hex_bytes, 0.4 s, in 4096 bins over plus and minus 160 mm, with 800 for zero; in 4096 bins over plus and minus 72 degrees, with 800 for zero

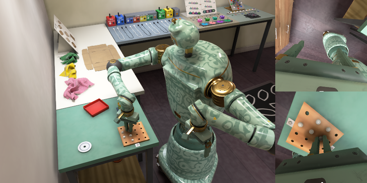R -82 898 878, 0 100 0, -92 0 39, 13. L 232 789 662, 7 100 4, -50 0 87, 110. Base. Camera 924, -2 59 81, 100 4 0

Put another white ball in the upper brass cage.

6DF8C852A800800800E66800800800800800800000800800800
